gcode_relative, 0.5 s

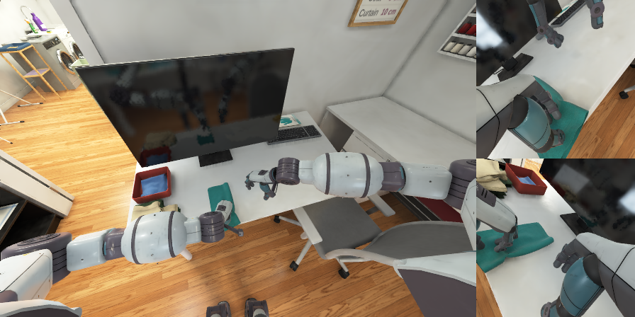R 498 -138 383, -6 -5 -100, 75 66 -7, 75, tips 21 10 153, 30 106 155, 5 106 154. L 408 24 296, -1 1 -100, -98 19 2, 21, tips 21 -38 153, 30 -78 155, 6 -79 154. Base. Head -5 48. Camera 104 -7 1073, 67 -6 -74, -9 -100 0

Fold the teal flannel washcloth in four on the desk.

T1 G91 G1 X0.0 Y0.0 Z0.0 A0.0 B0.0 C0.0 S75.8
T2 G91 G1 X-28.0 Y3.6 Z0.0 A0.0 B0.0 C0.0 S20.4
